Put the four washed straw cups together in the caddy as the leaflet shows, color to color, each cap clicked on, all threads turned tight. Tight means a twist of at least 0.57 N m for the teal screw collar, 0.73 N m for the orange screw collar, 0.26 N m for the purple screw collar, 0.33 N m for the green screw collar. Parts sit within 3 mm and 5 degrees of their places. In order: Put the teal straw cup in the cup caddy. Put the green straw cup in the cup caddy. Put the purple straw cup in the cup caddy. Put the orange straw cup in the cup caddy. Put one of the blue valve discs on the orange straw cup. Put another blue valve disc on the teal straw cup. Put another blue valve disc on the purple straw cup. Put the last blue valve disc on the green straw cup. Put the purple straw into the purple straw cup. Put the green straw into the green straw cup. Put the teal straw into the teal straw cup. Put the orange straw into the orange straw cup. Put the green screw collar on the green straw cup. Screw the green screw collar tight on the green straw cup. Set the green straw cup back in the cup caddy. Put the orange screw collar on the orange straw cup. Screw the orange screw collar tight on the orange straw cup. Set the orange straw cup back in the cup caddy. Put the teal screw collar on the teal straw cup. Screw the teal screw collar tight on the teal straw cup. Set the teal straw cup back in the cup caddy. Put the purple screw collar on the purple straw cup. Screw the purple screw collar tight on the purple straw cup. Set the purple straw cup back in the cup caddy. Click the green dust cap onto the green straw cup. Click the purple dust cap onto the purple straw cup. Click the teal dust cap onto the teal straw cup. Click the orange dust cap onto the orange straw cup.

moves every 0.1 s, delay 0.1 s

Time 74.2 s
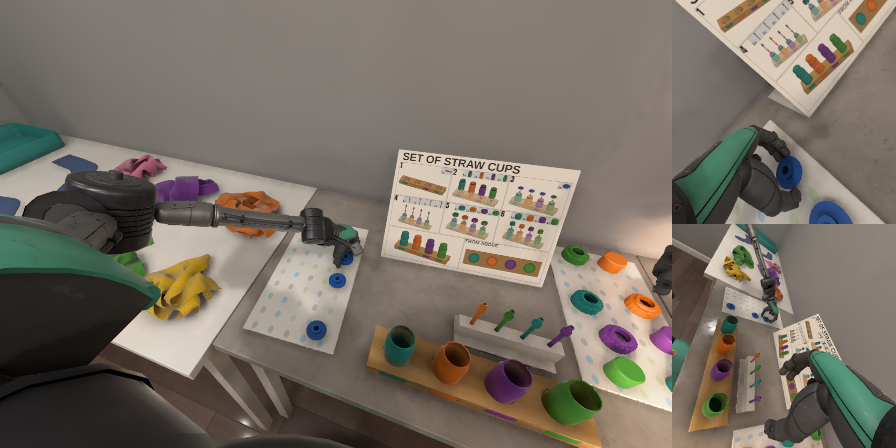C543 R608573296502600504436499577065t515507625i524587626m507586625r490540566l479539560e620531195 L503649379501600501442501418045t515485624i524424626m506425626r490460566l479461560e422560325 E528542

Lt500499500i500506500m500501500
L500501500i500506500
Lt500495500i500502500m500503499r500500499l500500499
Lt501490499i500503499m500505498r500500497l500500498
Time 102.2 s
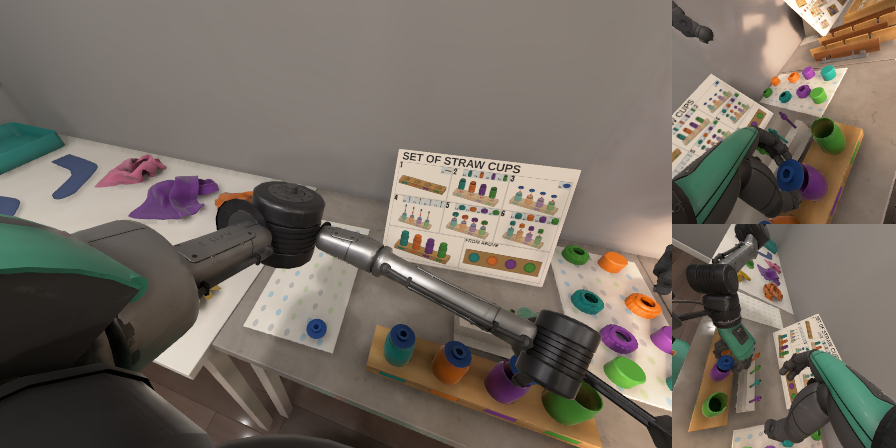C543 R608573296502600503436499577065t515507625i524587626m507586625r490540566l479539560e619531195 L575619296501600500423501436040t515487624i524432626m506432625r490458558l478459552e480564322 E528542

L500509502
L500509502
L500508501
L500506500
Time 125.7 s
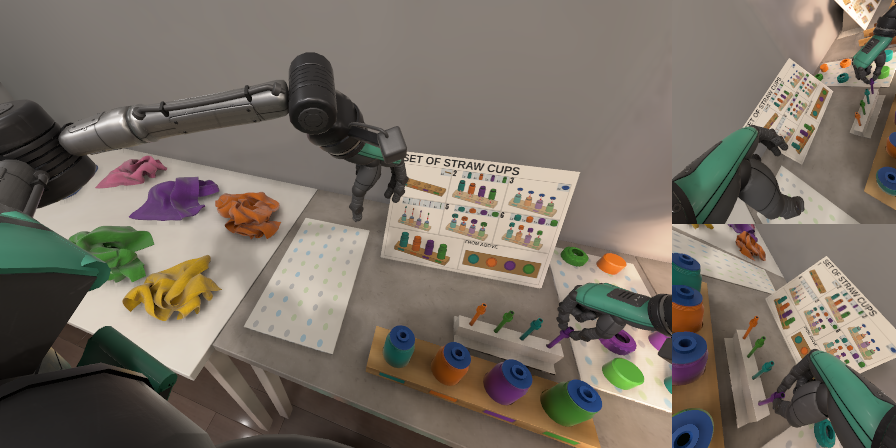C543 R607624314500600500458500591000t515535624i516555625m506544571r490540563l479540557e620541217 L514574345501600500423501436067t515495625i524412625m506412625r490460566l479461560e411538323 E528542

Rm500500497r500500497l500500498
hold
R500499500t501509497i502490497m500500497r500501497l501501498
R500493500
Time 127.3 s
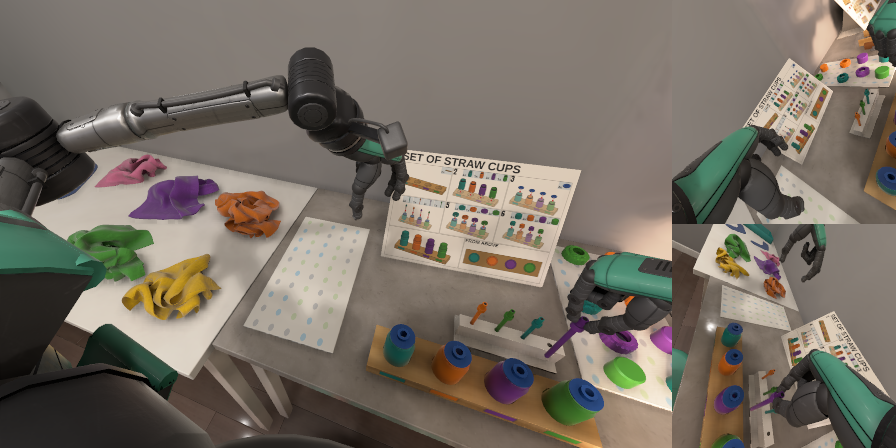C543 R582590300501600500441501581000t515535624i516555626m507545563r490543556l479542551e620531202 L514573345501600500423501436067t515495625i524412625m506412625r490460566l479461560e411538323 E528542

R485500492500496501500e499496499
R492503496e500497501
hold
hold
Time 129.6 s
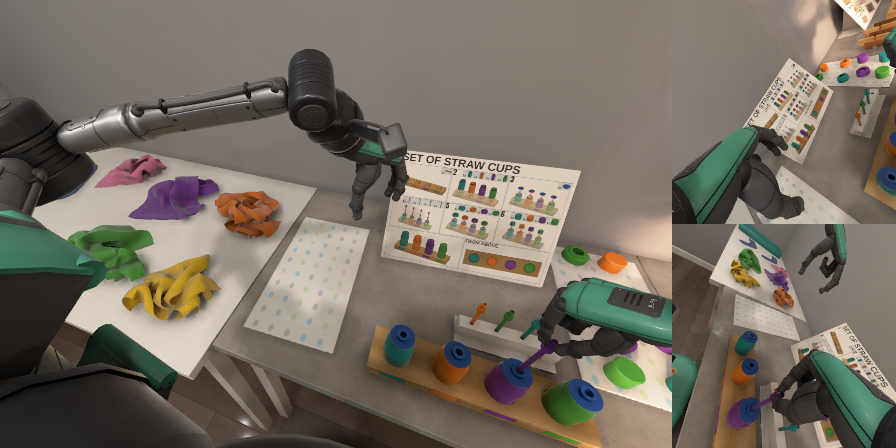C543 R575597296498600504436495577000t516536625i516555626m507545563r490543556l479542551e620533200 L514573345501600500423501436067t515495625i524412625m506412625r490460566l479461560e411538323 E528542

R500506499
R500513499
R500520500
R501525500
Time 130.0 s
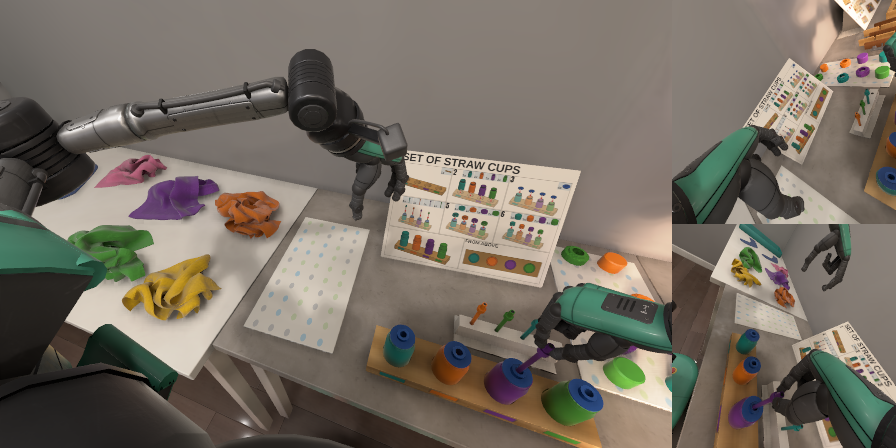C543 R574602296498600504436495577000t516536625i516555626m507545563r490543556l479542551e621535201 L514573345501600500423501436067t515495625i524412625m506412625r490460566l479461560e411538323 E528542

R501528500
R500529500
R499526500e501503509
R500521499e500501510
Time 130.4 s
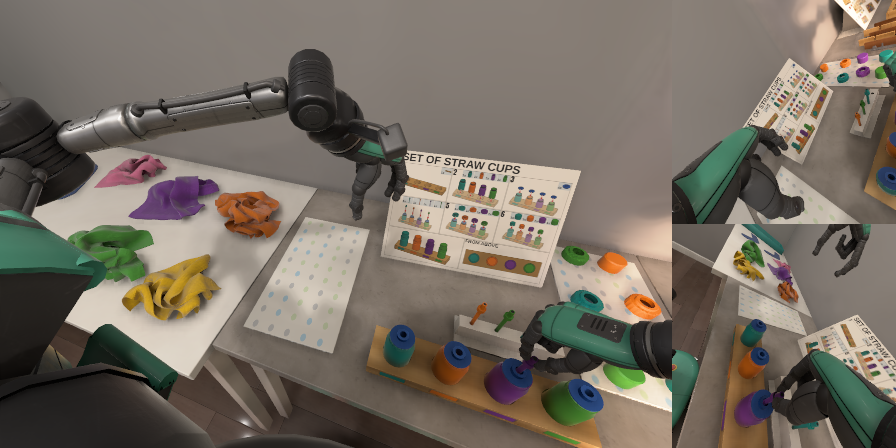C543 R575614296497600504436495577000t516536625i516555626m507545563r490543556l479542551e621537203 L514573345501600500423501436067t515495625i524412625m506412625r490460566l479461560e411538323 E528542

R500515500e500502507
R500510500
R500505499
hold
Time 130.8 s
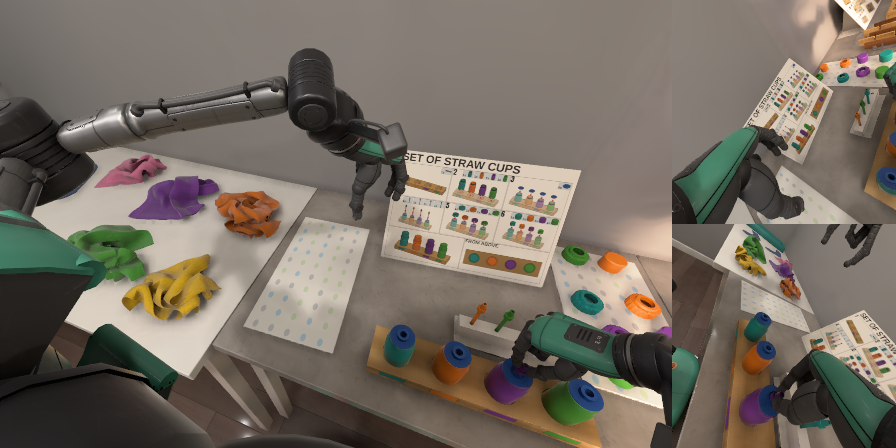C543 R575619296497600504436495577000t516536625i516555626m507545563r490543556l479542551e621538206 L514573345501600500423501436067t515495625i524412625m506412625r490460566l479461560e411538323 E528542

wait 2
Rt501505498i501495498
Rt501500500i500499500
Rt500499500i500501500
Rt500498500i500501500
Rt500498500i500502500
Rt500497500i499503500
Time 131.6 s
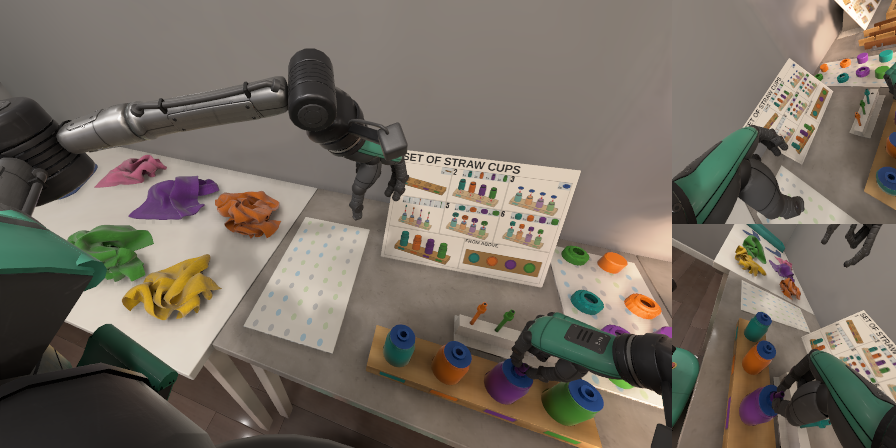C543 R575619296498600504436495577003t515534625i516558626m507545563r490543556l479542551e621538206 L514573345501600500423501436067t515495625i524412625m506412625r490460566l479461560e411538323 E528542

Rt500492500i499509499m500499504r500498504l500499503
Rt500492499i499512498
Rt500495499i499508499m500499508r500498507l501498506
Rt500499500i500503500r500500504l500499504
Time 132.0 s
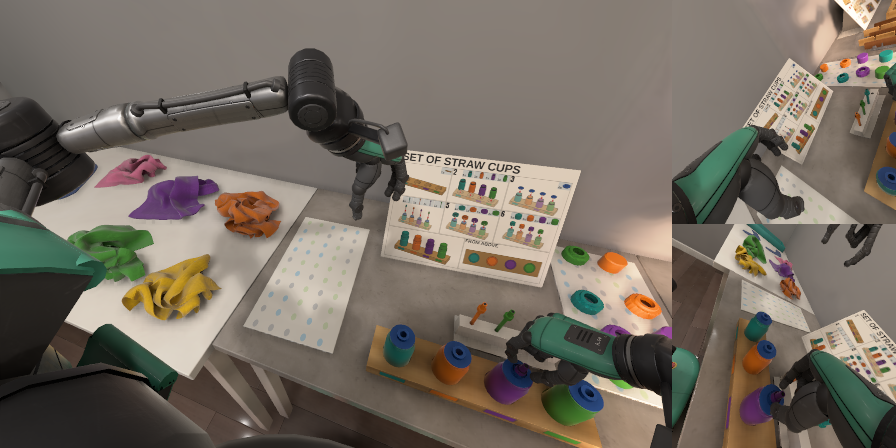C543 R575620296498600504436495577015t515526624i515568625m507544568r490541560l478540554e621538206 L514573345501600500423501436067t515495625i524412625m506412625r490460566l479461560e411538323 E528542

Ri500499501m500501504r500500504l500500503
Rm500500502r500500502l500500502
Rm500500502r500500502
Rr500500502
Rm500500502l500500501
R500496500r500499501
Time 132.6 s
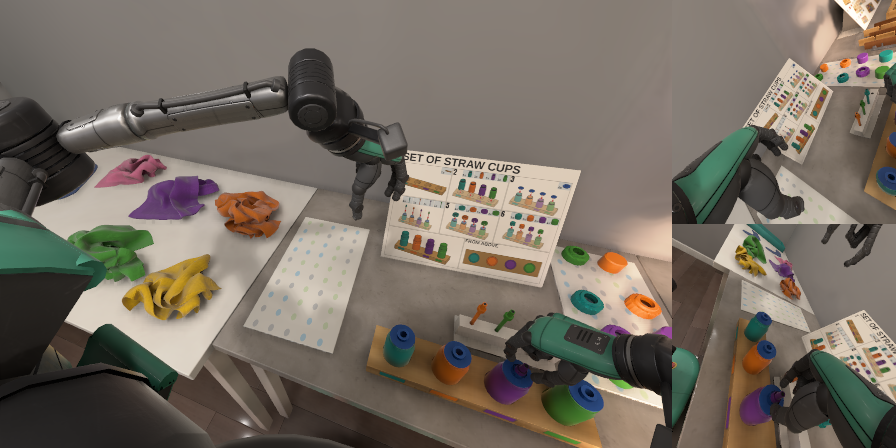C543 R575620296498600504436495577014t515527625i515567626m507543573r490541565l478540558e621538206 L514573345501600500423501436067t515495625i524412625m506412625r490460566l479461560e411538323 E528542

R500489500r500499501
R501482505t500497500i500503500l501499501
R503477513499500500500
R508482525498500499500
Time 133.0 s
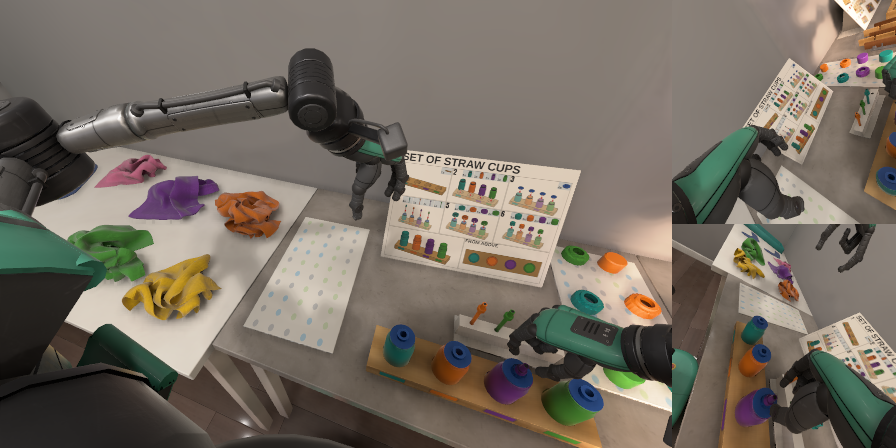C543 R575614297498600504436495577016t515525625i515569626m507543574r490540566l479539559e621537205 L514573345501600500423501436067t515495625i524412625m506412625r490460566l479461560e411538323 E528542

R512493539
R514502544498500499500
R513506541498500499500e495500540
R510506533
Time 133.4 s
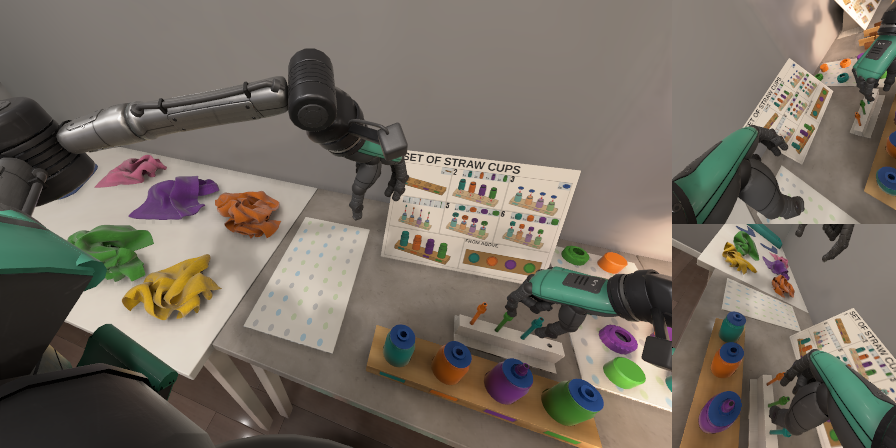C543 R580612313499600501436499577018t515524625i515570626m507543574r490540566l479539560e620536218 L514573345501600500423501436067t515495625i524412625m506412625r490460566l479461560e411538323 E528542

R507505523500500499500
R504503512
hold
hold
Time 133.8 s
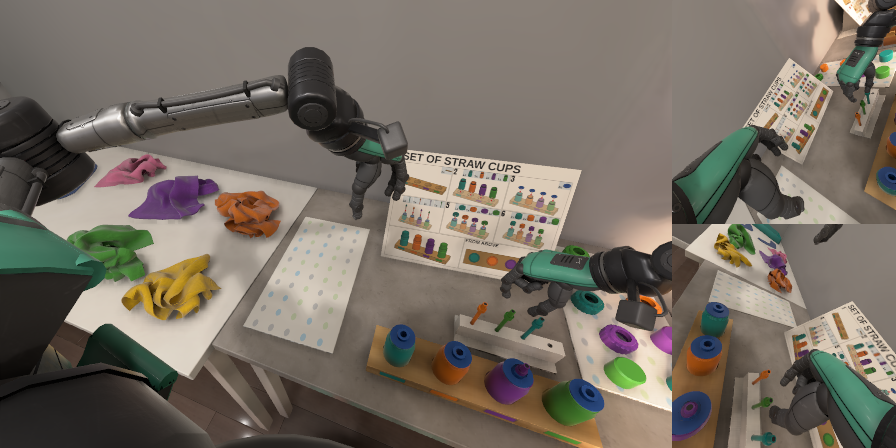C543 R583613322499600500436500577018t515524625i515570626m507543574r490540566l479539560e618537229 L514573345501600500423501436067t515495625i524412625m506412625r490460566l479461560e411538323 E528542

hold
R500500500
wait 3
R501505500t500504499i500497499
R501512501t500508498i500493498m500500499r500500498l500501499
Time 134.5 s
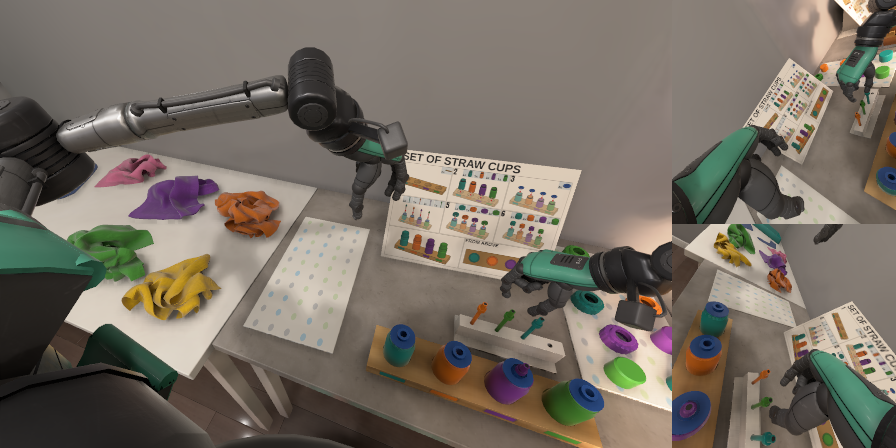C543 R583614322500600500436500577018t515524625i515570626m507543574r490540566l479539560e618537229 L514573345501600500423501436067t515495625i524412625m506412625r490460566l479461560e411538323 E528542

R500517501t500502500i500498500m499500500r500501500l500501500
R500519500t500504499i500496499m500500499r500500499l500500499
R500516500t501506499i501495499m500500497r500500497l500500497
R501511500t500499500i500500501m500500501r500500501l500499500
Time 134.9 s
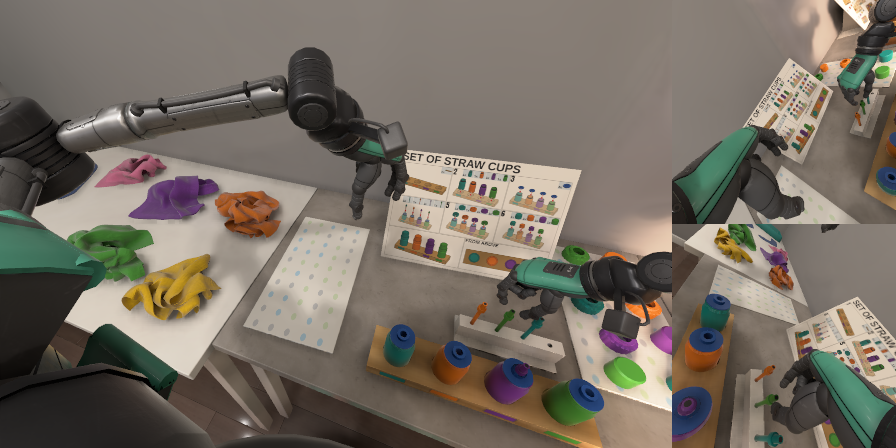C543 R583620322500600500436500576012t515528624i515566625m506543574r490540566l479540559e618540230 L514573345501600500423501436067t515495625i524412625m506412625r490460566l479461560e411538323 E528542

R500506500t500499500i500500501m500500501r500500501l500500501
Rt499495501i499503501m500500502
R500499500500500499500
hold
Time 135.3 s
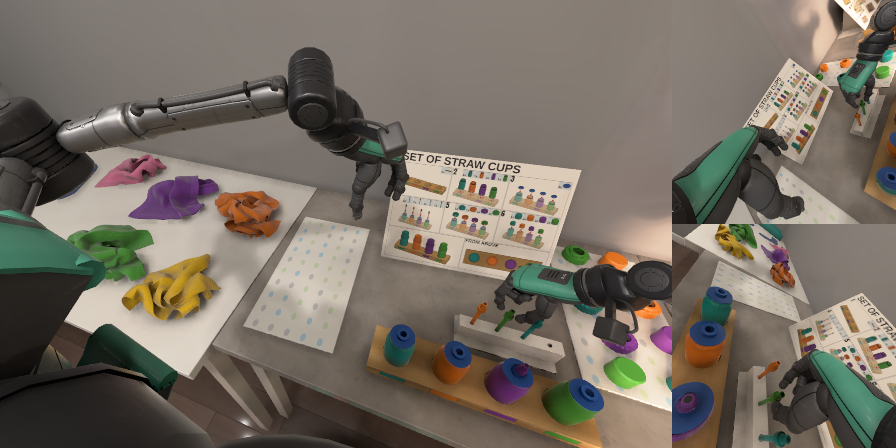C543 R583623322500600500436500577011t515528624i515565625m507543574r490540566l479539559e618541231 L514573345501600500423501436067t515495625i524412625m506412625r490460566l479461560e411538323 E528542

hold
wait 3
R499500499t500502500i500497500
Rt500505500i500495500
R500500500i500495500
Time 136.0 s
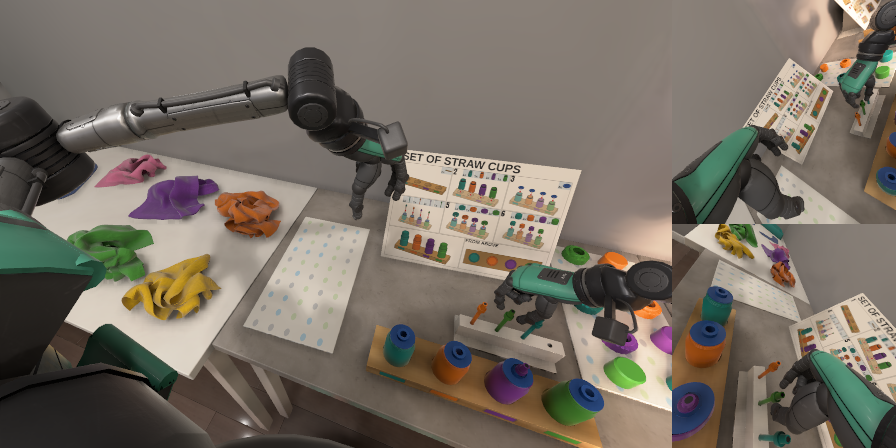C543 R583623322500600500436500577011t515528624i515565625m507543574r490540566l479539559e618541231 L514573345501600500423501436067t515495625i524412625m506412625r490460566l479461560e411538323 E528542

Rt500504500i500495500
Rt500503500i501495500
Rt500503500i501495500
Rt500503500i501494500
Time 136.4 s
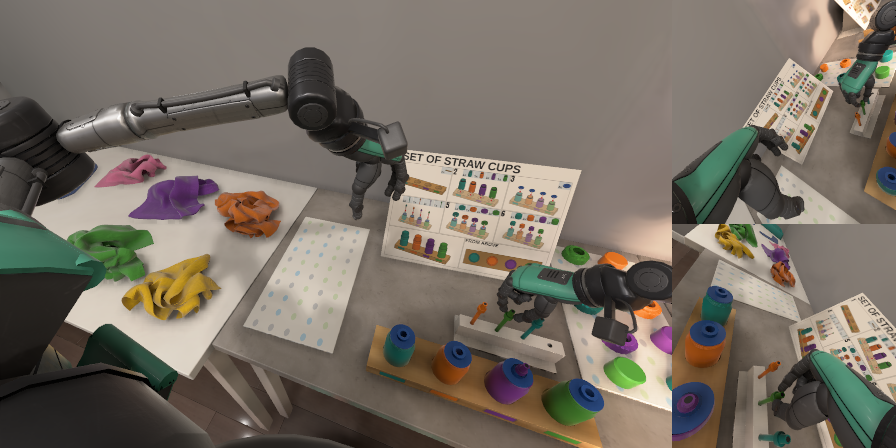C543 R583623322500600500436500577003t515533624i516558626m507543574r490540566l479539559e618541231 L514573345501600500423501436067t515495625i524412625m506412625r490460566l479461560e411538323 E528542

Rt500499500i500497500
Rt500504499i500495498
Rt501507498i501494497m500500497r500500497l500500498
Rt501508498l501500497
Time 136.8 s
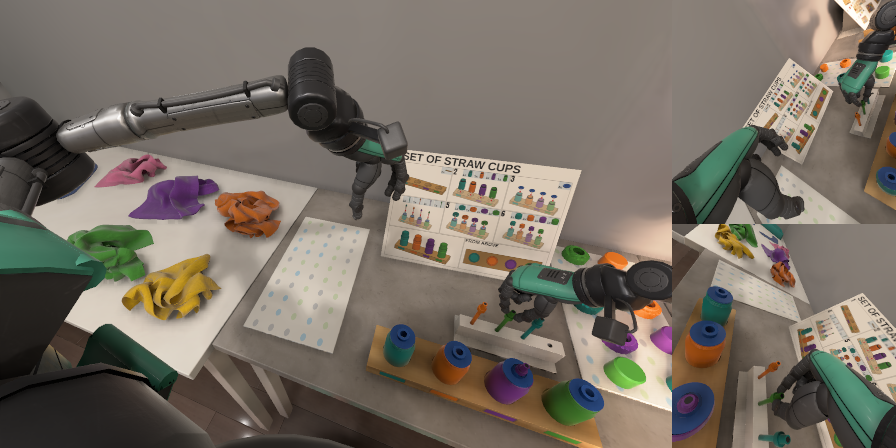C543 R583623322500600500436500577000t515534624i516555625m507543573r490540565l478539559e618541231 L514573345501600500423501436067t515495625i524412625m506412625r490460566l479461560e411538323 E528542

Rt501509497i501494498m500500497r500500497
Rt501509497i501493498m500500497r500500497l501501498
Rm500500497r500500497l501500498
Rt500508498m500500497r500500497l500500498
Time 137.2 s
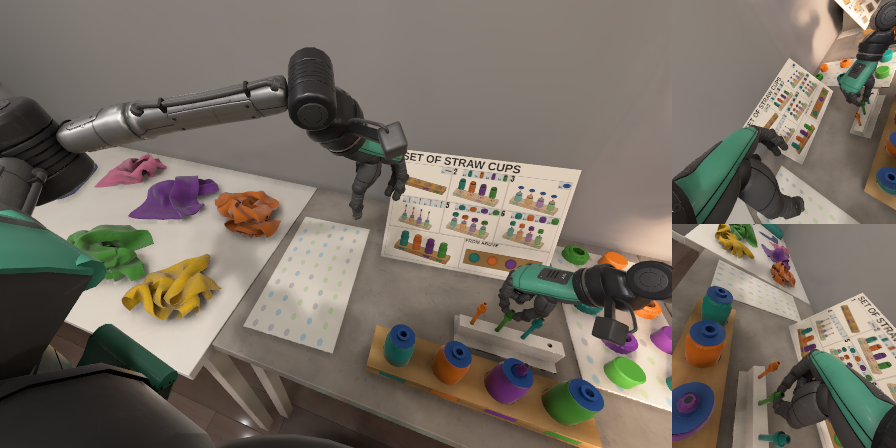C543 R583623322500600500436500577000t515535624i516555625m507543570r490540562l479540556e618541231 L514573345501600500423501436067t515495625i524412625m506412625r490460566l479461560e411538323 E528542

R500498500m500500497r500500497l500500498
R500492500
R500484500t501508498m500500497r500501498l500501498e501490499
R500475500
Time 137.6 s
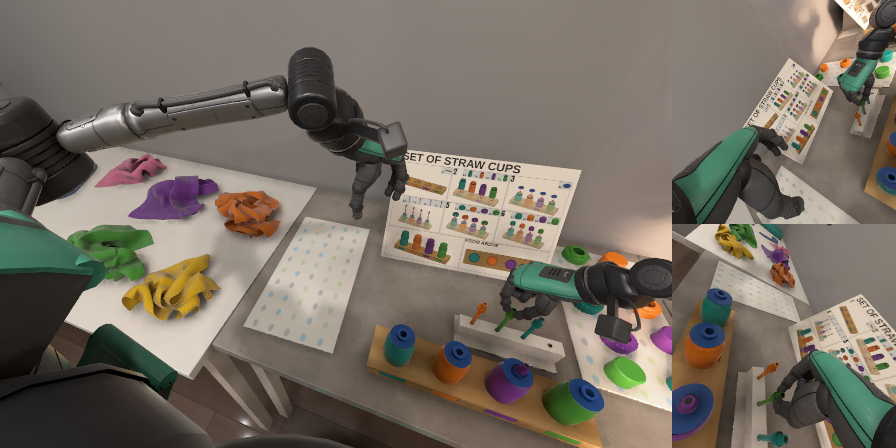C543 R583620322500600500436500576000t515535624i516555625m507544566r491540558l479540553e618539230 L514573345501600500423501436067t515495625i524412625m506412625r490460566l479461560e411538323 E528542

R501467498
R504462489500498500500m500501498r499501499l500501499
R509462478500495500500
R514464468499493500500
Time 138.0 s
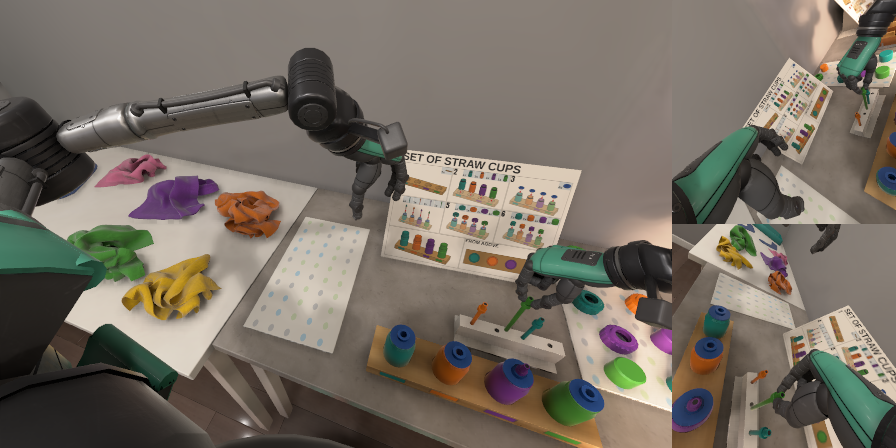C543 R585607319501600500434500575000t515535624i516555625m507544564r490541557l478541552e619535226 L514573345501600500423501436067t515495625i524412625m506412625r490460566l479461560e411538323 E528542

R516467461499492500500t502508498r500501499l500501499e505491462
R518471458499491500500
R518474457499490500500
R517479460499491500500
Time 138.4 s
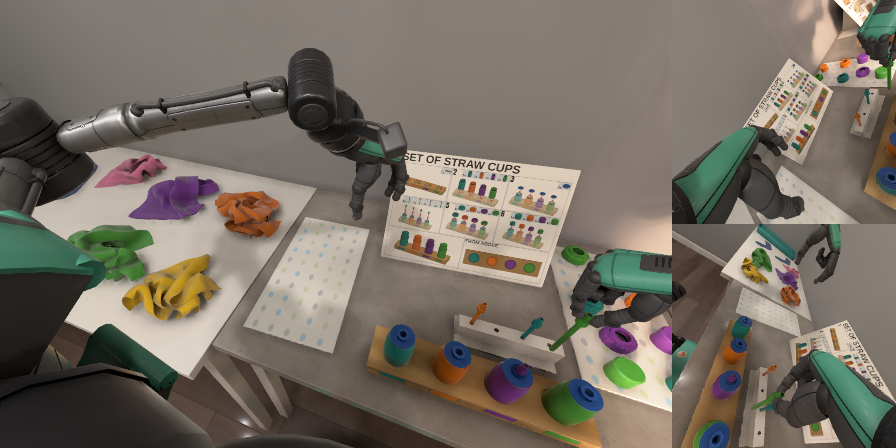C543 R592592300501600501424501565000t515535624i516555625m507545563r490542556l478542551e621532204 L514573345501600500423501436067t515495625i524412625m506412625r490460566l479461560e411538323 E528542

R515485465498492500500
R511494474498494501500
R507501483499496501500
R503503492499498500500
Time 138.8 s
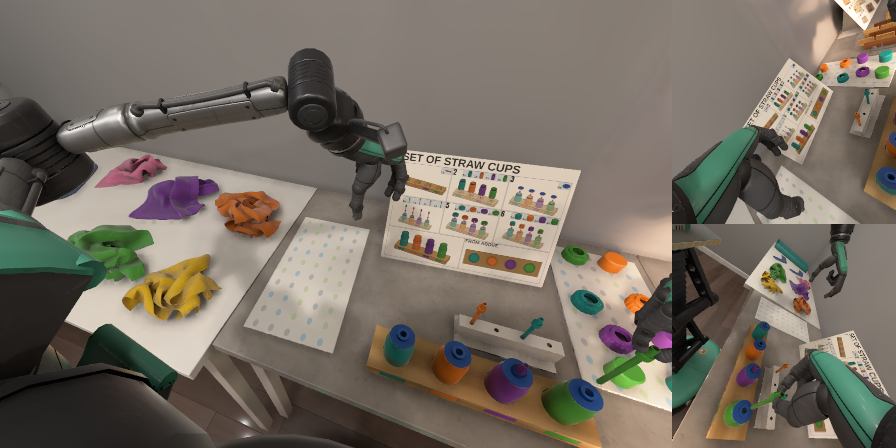C543 R597588288501600500419501558000t516535624i516555625m507545563r490542556l478542551e619534194 L514573345501600500423501436067t515495625i524412625m506412625r490460566l479461560e411538323 E528542

hold
hold
R500500500
hold
hold
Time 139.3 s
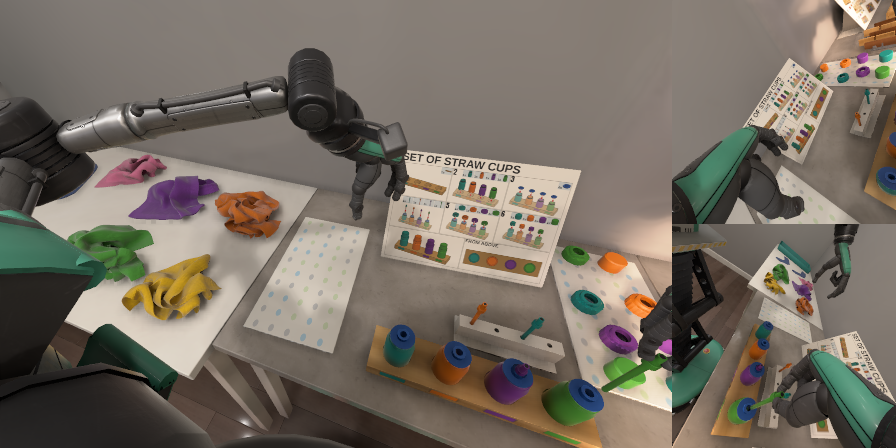C543 R598589288501600499418502558000t516535624i516555625m507545563r490542556l478542551e619534194 L514573345501600500423501436067t515495625i524412625m506412625r490460566l479461560e411538323 E528542

hold
R501507499501500501500
R502514499502500503500
R502515500
R501513500
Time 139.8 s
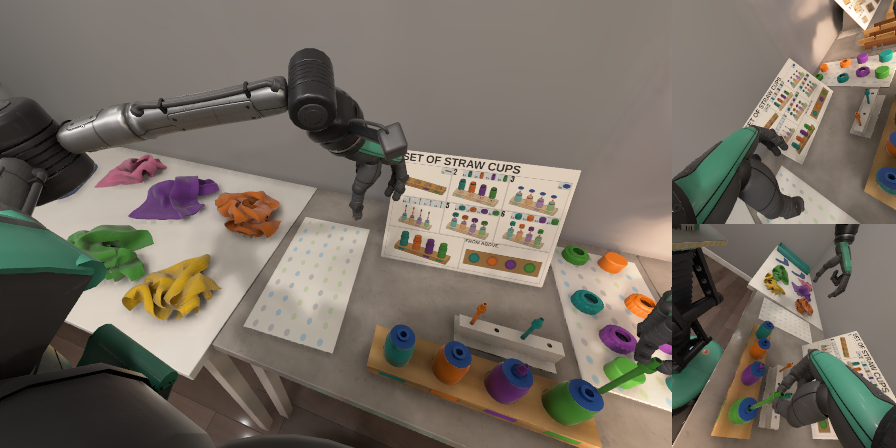C543 R598592287499600500418499558000t516535624i516555625m507545563r490542556l478542551e619534194 L514573345501600500423501436067t515495625i524412625m506412625r490460566l479461560e411538323 E528542

R500511501
R499509501
R499505500
hold
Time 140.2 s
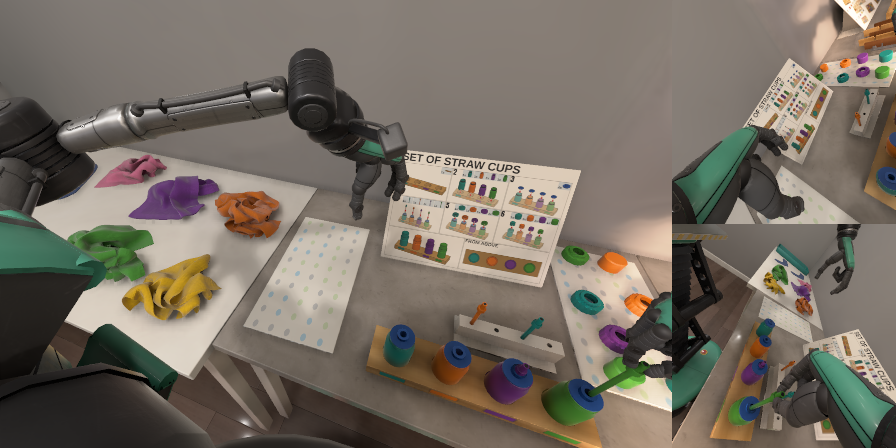C543 R598596288498600501418498558000t515535624i516555625m507545563r490542556l478542551e619535194 L514573345501600500423501436067t515495625i524412625m506412625r490460566l479461560e411538323 E528542

R501505499500500500500
hold
hold
hold
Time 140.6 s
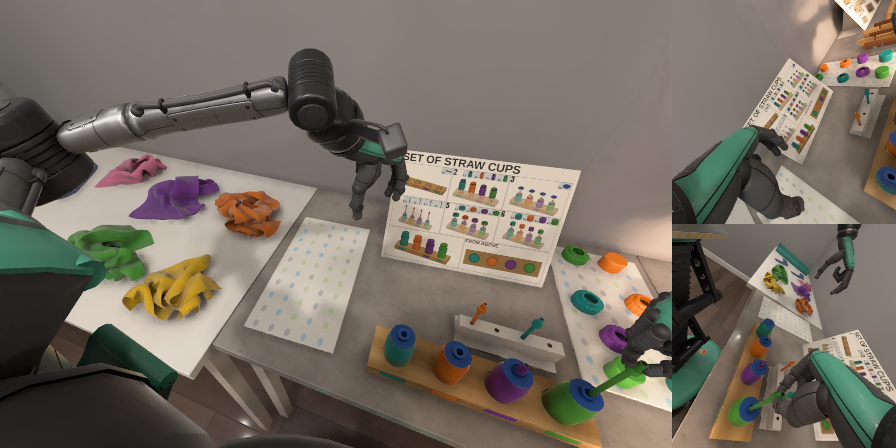C543 R598596288499600502418498558000t515536624i516555625m507545563r490542556l478542551e620535194 L514573345501600500423501436067t515495625i524412625m506412625r490460566l479461560e411538323 E528542

hold
R501497499
R501491499
R500485500
R500484500
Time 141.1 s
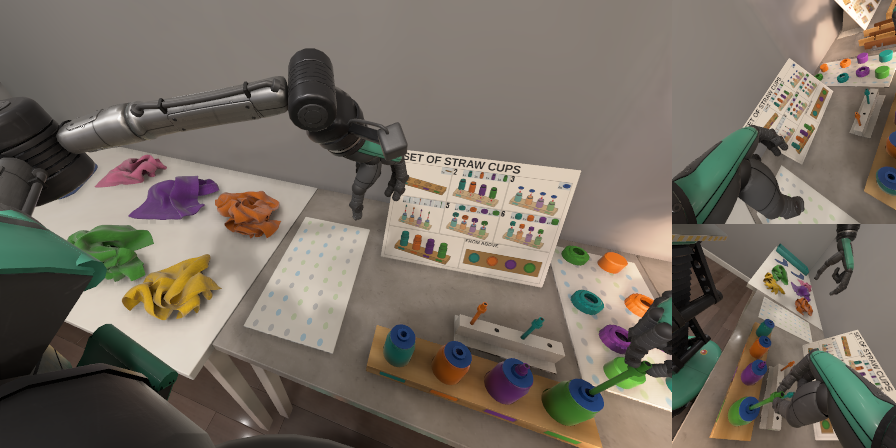C543 R598594288499600501418498558000t515535624i516555625m507545563r490542556l478542551e619535194 L514573345501600500423501436067t515495625i524412625m506412625r490460566l479461560e411538323 E528542

R499489500
hold
hold
hold
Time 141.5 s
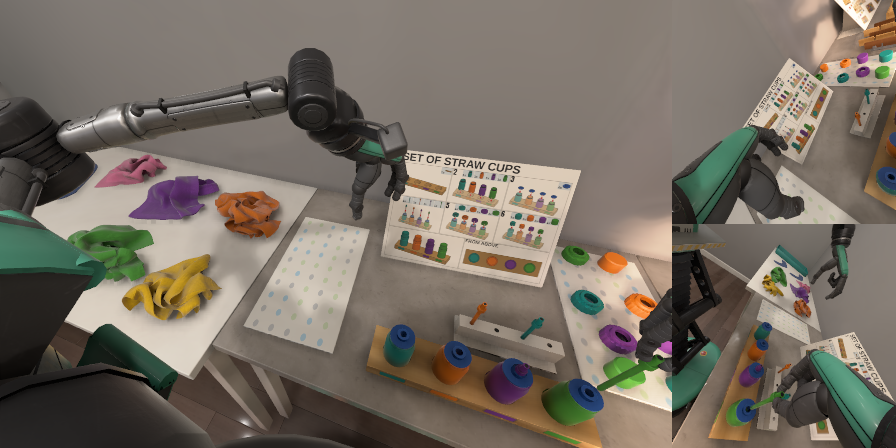C543 R598590288499600501418498558000t515535624i516555625m507545563r490542556l478542551e619534193 L514573345501600500423501436067t515495625i524412625m506412625r490460566l479461560e411538323 E528542

hold
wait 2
R501506499
R501512499
R501513499500500501500
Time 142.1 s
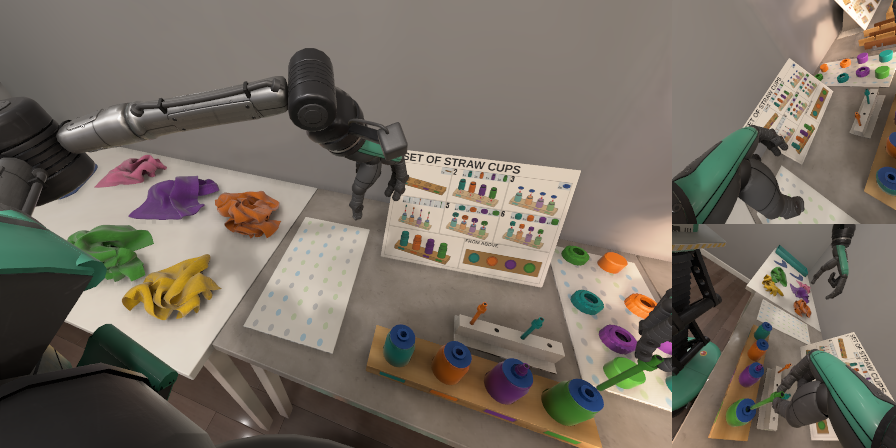C543 R598591288499600501418498558000t515535624i516555625m507545563r490542556l478542551e619535194 L514573345501600500423501436067t515495625i524412625m506412625r490460566l479461560e411538323 E528542

R500511500
R500509501
R500508500
R500504500
